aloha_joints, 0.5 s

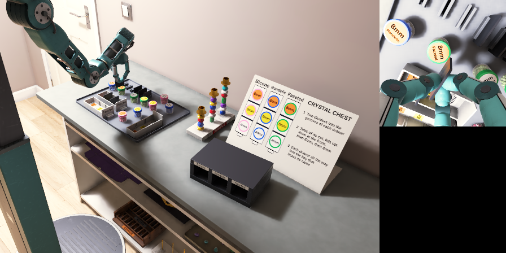R joints -13 26 88 39 -100 115, 505 169 951, 1 0 -100, -1 -100 0, 0, tips 0 -11 153, 6 4 152, -6 4 152. Torso joints 765. Base. Camera -388 -1073 1728, 62 54 -57, 68 -74 3
[-0.226, 0.449, 1.540, 0.689, -1.740, 2.008, 0.00, 0.000, -0.011, 0.153, 0.006, 0.004, 0.152, -0.006, 0.004, 0.152, 0.765, 0.000, 0.000, 0.000]

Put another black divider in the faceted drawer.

[-0.314, 0.106, 2.051, 0.685, -1.828, 2.183, 0.00, 0.000, 0.001, 0.147, -0.006, -0.003, 0.143, 0.007, -0.004, 0.144, 0.765, 0.000, 0.000, 0.000]
